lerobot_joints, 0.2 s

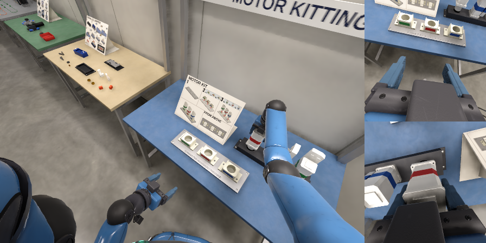R joints 7 43 51 -1 -91 -156, 685 -297 172, 6 -3 -100, 51 86 1, 68. L joints -4 -45 142 26 -51 -33, 322 125 224, 68 -38 -62, -48 -88 0, 82. Torso joints 832. Base. Camera 106 14 903, 63 12 -77, 19 -98 0
{"right_j1.pos": 7.2, "right_j2.pos": 43.4, "right_j3.pos": 51.0, "right_j4.pos": -1.2, "right_j5.pos": -90.6, "right_j6.pos": -156.3, "right_grip.pos": 72, "left_j1.pos": -3.6, "left_j2.pos": -45.0, "left_j3.pos": 141.6, "left_j4.pos": 25.6, "left_j5.pos": -50.9, "left_j6.pos": -32.9, "left_grip.pos": 87, "t1.pos": 832.0, "forward.pos": 0.0, "left.pos": 0.0, "turn_left.pos": 0.0}

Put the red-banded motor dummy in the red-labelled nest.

{"right_j1.pos": 5.5, "right_j2.pos": 41.7, "right_j3.pos": 57.4, "right_j4.pos": -2.0, "right_j5.pos": -95.5, "right_j6.pos": -145.3, "right_grip.pos": 47, "left_j1.pos": -3.3, "left_j2.pos": -45.1, "left_j3.pos": 141.6, "left_j4.pos": 25.9, "left_j5.pos": -50.9, "left_j6.pos": -33.2, "left_grip.pos": 87, "t1.pos": 832.1, "forward.pos": 0.0, "left.pos": 0.1, "turn_left.pos": 0.0}
